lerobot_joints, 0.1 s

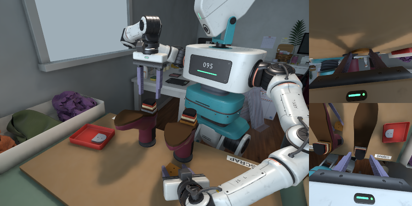R joints 113 31 -86 103 -67 100 -125, 397 -103 267, 0 0 -100, 35 -94 0, 72. L joints 71 33 -93 56 -37 88 -112, 443 107 38, -49 -73 -48, 83 -56 0, 68. Torso joints 274. Base. Camera 790 378 522, -60 -68 -43, -76 65 3
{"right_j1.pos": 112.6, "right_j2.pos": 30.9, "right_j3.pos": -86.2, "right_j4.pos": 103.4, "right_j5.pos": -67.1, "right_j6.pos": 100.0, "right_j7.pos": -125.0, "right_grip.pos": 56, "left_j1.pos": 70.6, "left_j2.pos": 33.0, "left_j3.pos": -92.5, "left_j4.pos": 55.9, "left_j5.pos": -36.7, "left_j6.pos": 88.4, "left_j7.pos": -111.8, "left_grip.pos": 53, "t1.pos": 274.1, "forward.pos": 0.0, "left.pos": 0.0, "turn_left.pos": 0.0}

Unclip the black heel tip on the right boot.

{"right_j1.pos": 111.9, "right_j2.pos": 30.9, "right_j3.pos": -86.6, "right_j4.pos": 104.2, "right_j5.pos": -67.9, "right_j6.pos": 99.3, "right_j7.pos": -124.7, "right_grip.pos": 56, "left_j1.pos": 70.6, "left_j2.pos": 33.0, "left_j3.pos": -92.5, "left_j4.pos": 55.9, "left_j5.pos": -36.7, "left_j6.pos": 88.4, "left_j7.pos": -111.8, "left_grip.pos": 33, "t1.pos": 274.2, "forward.pos": -0.2, "left.pos": 0.0, "turn_left.pos": 0.0}
